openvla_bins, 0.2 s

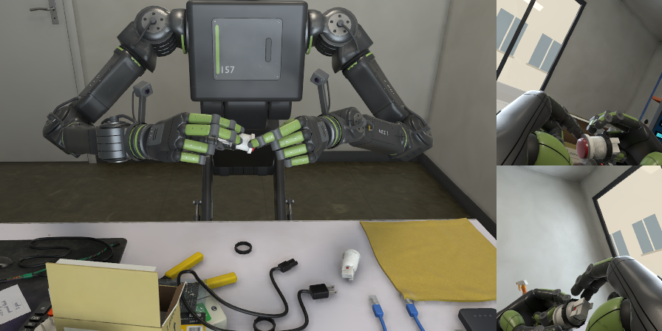R -26 -42 696, 97 19 12, 16 -22 -96, 42, tips 15 18 125, 24 75 125, 7 76 125, -10 41 65, -22 39 59. L 10 -36 700, -95 28 -14, -14 1 99, 15, tips 15 -25 124, 15 -66 125, 7 -45 63, -10 -43 56, -22 -42 51. Camera 499, 1 -91 -42

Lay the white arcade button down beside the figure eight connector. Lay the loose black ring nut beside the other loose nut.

128 128 128 129 128 128 113 128 128 128 128 128 128 128 128 128 128 128 128 128 128 128 128 129 128 127 129 127 1 128 128 128 128 128 128 128 128 128 128 128 128 128 128 128
